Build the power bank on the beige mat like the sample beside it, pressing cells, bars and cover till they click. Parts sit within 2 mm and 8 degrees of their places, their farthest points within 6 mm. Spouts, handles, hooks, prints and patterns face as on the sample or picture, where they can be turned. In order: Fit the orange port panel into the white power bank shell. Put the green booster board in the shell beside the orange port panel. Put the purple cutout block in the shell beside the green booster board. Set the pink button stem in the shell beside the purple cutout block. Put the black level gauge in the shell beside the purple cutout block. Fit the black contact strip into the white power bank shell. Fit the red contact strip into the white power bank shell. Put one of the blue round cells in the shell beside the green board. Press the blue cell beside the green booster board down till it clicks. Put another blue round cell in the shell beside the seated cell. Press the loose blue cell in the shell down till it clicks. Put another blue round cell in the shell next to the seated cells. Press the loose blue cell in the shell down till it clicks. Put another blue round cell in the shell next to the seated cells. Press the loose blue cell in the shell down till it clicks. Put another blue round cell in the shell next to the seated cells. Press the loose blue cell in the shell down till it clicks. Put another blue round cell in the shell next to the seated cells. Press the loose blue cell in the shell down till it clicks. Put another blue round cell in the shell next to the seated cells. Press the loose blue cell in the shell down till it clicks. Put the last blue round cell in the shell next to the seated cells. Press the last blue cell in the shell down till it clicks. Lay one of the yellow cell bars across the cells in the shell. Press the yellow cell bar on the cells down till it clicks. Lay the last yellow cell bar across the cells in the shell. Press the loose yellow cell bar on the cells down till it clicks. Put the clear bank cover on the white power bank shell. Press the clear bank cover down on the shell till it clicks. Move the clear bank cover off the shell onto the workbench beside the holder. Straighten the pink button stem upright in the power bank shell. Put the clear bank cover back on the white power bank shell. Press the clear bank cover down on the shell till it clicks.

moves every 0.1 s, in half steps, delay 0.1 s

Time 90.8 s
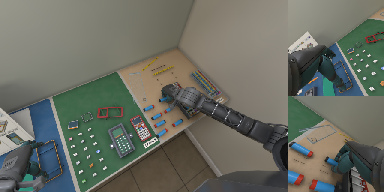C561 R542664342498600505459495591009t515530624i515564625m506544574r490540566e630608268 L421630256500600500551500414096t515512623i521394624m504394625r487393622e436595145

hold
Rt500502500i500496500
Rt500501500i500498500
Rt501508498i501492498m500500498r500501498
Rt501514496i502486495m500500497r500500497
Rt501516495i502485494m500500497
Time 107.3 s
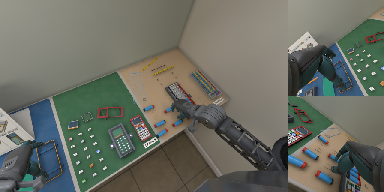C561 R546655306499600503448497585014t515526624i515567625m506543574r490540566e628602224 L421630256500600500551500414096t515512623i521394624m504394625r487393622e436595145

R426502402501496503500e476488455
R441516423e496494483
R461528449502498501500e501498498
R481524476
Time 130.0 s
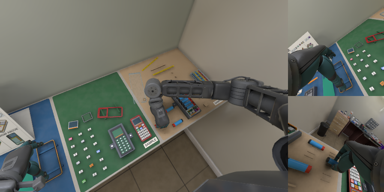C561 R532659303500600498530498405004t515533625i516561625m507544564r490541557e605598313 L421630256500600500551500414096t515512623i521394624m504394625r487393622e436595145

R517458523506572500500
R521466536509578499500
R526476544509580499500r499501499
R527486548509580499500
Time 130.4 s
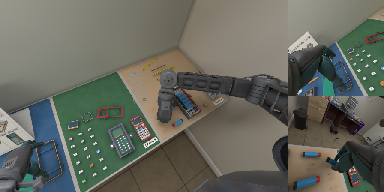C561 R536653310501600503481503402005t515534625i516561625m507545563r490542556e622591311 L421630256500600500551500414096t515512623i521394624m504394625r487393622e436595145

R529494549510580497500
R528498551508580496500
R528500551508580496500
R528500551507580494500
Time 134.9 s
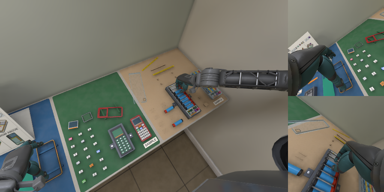C561 R563655352501600499449502586003t515533625i516560626m506543575r490540566e649564300 L421630256500600500551500414096t515512623i521394624m504394625r487393622e436595145

R500506500t500503500i500497500
R498512499t501510497i502490496m500500498r500500499
R501518498t500502500i500499500m500500499r500500501
R501528498t501507498i501492498m500500499r500500499
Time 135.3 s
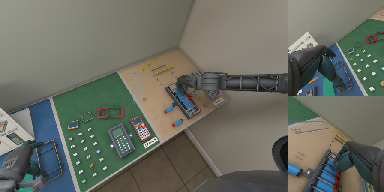C561 R562657352500600501449499586000t515539624i516554625m506543573r490540566e649565299 L421630256500600500551500414096t515512623i521394624m504394625r487393622e436595145

R501540498t501505499i501494499m500500498r500501498
R503536497t500505498
Rm500500498
Rm500500498r500500499
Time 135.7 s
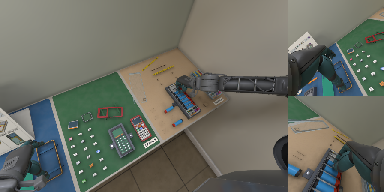C561 R562659353499600502449498586000t515536624i517551625m506543572r490541564e649568298 L421630256500600500551500414096t515512623i521394624m504394625r487393622e436594145

Rr500500498
R505526491t500506499i500498499r500500499
R503506491t500502500i500499500m500500501
R503484491499496497500t500499500i500501500r500500501
R501478481500472500500t500495500i500502500
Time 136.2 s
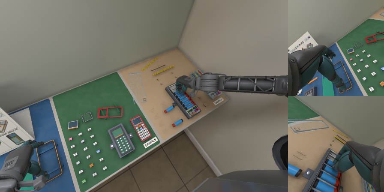C561 R562657352500600501448499585000t515537624i517553625m506543571r490541563e649565299 L421630256500600500551500414096t515512623i521394624m504394625r487393622e436595145

R499480474499446502500t500493500i499506499r500500501
R498490471499440502500t500491500i499513500m500500502r500500502
R497496473499448502500i499512501
R498500471499452502500t500496501i499509501m500500502r500499502
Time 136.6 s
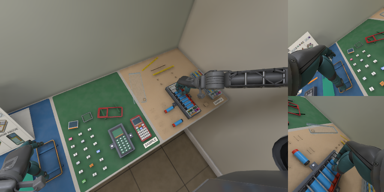C561 R562655347500600501422499563008t515529624i516561624m506543572r490541564e649554303 L421630256500600500551500414096t515512623i521394624m504394625r487393622e436595145

R498500476502454501500
R499498480502458501500m500500501
R499500480500460500500
R498500478500462500500
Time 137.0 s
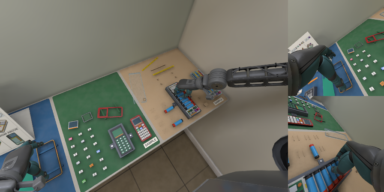C561 R561655342499600501406499534014t515527625i515567625m506544574r490540566e649552303 L421630256500600500551500414096t515512623i521394624m504394625r487393622e436595145

R496502475500456500500
R498502471500450500500
R497500469499444502500e494516504
R494498464499436502500e492522505
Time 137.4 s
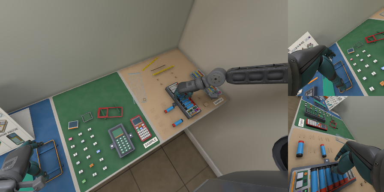C561 R561655335499600500400499496014t515527625i515567625m506544574r490540566e649554304 L421630256500600500551500414096t515512623i521394624m504394625r487393622e436595145

R493498461499426502500e487538506
R493502455499420502500e485546505
R493502455499420502500
R493500455498420499500
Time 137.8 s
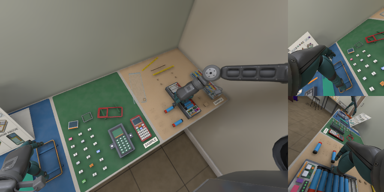C561 R559655327498600499414497449014t515527625i515567625m506544574r490540566e646563305 L421630256500600500551500414096t515512623i521394624m504394625r487393622e436594145

R493500455498418499500
R494500453498418499500
R496500454498420499500
R495500456500420500500
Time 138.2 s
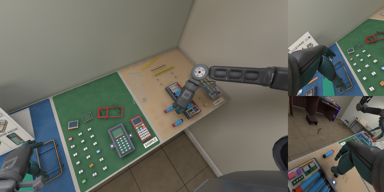C561 R558655318499600497458497409014t515527625i515567625m506544574r490540566e639575307 L421630256500600500551500414096t515512623i521394624m504394625r487393622e436594145

R494502453498420499500
R493506455498420499500
R495512457498422499500
R497518469498432499500
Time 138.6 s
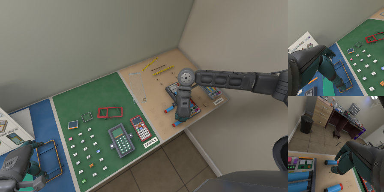C561 R557656307501600497523496403014t515527625i515567625m506544574r490540566e629584310 L421630256500600500551500414096t515512623i521394624m504394625r487393622e436594145

R498520482500446500500
R500516494500466500500
hold
hold
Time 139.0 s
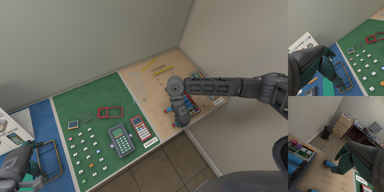C561 R557659305502600497549496413014t515527625i515567625m506544574r490540566e624589311 L421630256500600500551500414096t515512623i521394624m504394625r487393622e436594145

R500500500
hold
R501508498
R501520498
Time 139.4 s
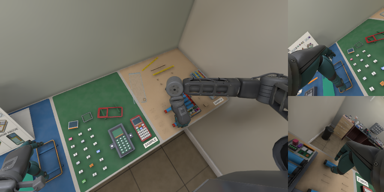C561 R557660305502600497548496412014t515527625i515567625m506544574r490540566e624589311 L421630256500600500551500414096t515512623i521394624m504394625r487393622e436594145

R501526498
R500524500
R500514500
hold
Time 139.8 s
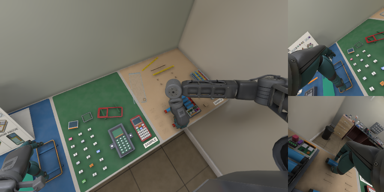C561 R557664305502600497548496412014t515527625i515567625m506544574r490540566e623590310 L421630256500600500551500414096t515512623i521394624m504394625r487393622e436594145

hold
Rt500504500i500498500
Rt500506500i500496500
Rt500506500i500496500
Rt500506500i500496500
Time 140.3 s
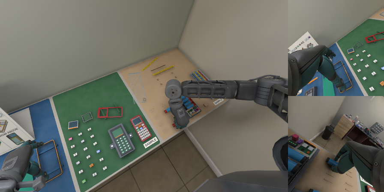C561 R557664305502600497548496412008t515531625i515564625m506544574r490540566e623590310 L421630256500600500551500414096t515512623i521394624m504394625r487393622e436594145

Rt500500499i500495500
R501502498
Rt501507498i501496499
Rt501515496i501491496m500500497r500501498
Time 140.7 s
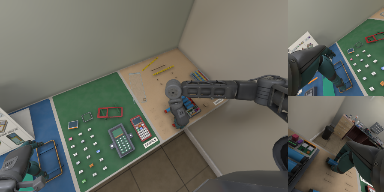C561 R557664305502600497548496412006t515531624i515561626m506544574r490540566e623590310 L421630256500600500551500414096t515512623i521394624m504394625r487393622e436594145

Rt502521494i503486495r500500497
Ri503485495m500500497r500500497
Rm500500497r500500497
Ri502485494m500500497r500500497
